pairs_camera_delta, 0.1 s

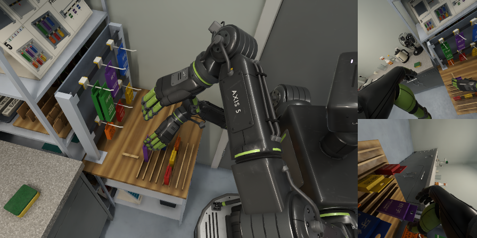R -103 86 1013, -71 26 65, -25 78 -58, 62, tips 15 9 125, 21 85 126, 4 85 126, -12 85 122, -27 87 109. L -15 -24 591, -4 59 80, 100 3 2, 96, tips 15 12 123, 21 -106 124, 4 -106 125, -13 -107 122, -28 -104 102. Base. Camera 1044, 4 -59 -80

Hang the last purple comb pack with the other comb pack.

R: position x=-3 y=+12 z=+15 rotation rx=+0.0 ry=+0.1 rz=-0.1 thumb thumb_x=+0 thumb_y=+1 thumb_z=+0 index index_x=+0 index_y=+0 index_z=+0 middle middle_x=+0 middle_y=+1 middle_z=+0 ring ring_x=+0 ring_y=+0 ring_z=+0 little little_x=+0 little_y=+0 little_z=+0 | L: position x=-1 y=+0 z=+0 | base forward=+0 left=+0 turn_left=+0.0
